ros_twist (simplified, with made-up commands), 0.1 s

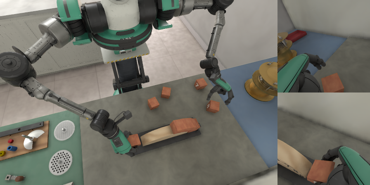R 526 -93 94, -16 40 -90, 99 6 -14, 44, tips 14 16 124, 23 75 125, 6 76 126, -10 43 56, -22 42 51. L 446 416 91, 39 -15 -91, -54 -84 -9, 78, tips 15 0 125, 24 -93 126, 6 -93 126, -10 -40 66, -21 -39 60. Base. Camera 651 -95 759, -49 13 -86, 28 96 -1

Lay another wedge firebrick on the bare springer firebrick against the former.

right_twist: {linear: {x: 0.006, y: 0.024, z: -0.049}, angular: {x: 0.05, y: -0.02, z: -0.18}}
right_gripper: {position: 0.029}
right_thumb: {thumb_x: 0.000, thumb_y: 0.000, thumb_z: 0.000}
right_index: {index_x: 0.000, index_y: 0.000, index_z: 0.000}
right_middle: {middle_x: 0.000, middle_y: 0.000, middle_z: 0.000}
right_ring: {ring_x: 0.000, ring_y: 0.000, ring_z: 0.000}
right_little: {little_x: 0.000, little_y: 0.000, little_z: 0.000}
left_twist: {linear: {x: 0.000, y: 0.000, z: 0.000}, angular: {x: 0.00, y: 0.00, z: 0.00}}
left_gripper: {position: 0.078}
left_thumb: {thumb_x: 0.000, thumb_y: 0.000, thumb_z: 0.000}
left_index: {index_x: 0.000, index_y: 0.000, index_z: 0.000}
left_middle: {middle_x: 0.000, middle_y: 0.000, middle_z: 0.000}
left_ring: {ring_x: 0.000, ring_y: 0.000, ring_z: 0.000}
left_little: {little_x: 0.000, little_y: 0.000, little_z: 0.000}
cmd_vel: {linear: {x: 0.000, y: 0.000}, angular: {z: 0.00}}
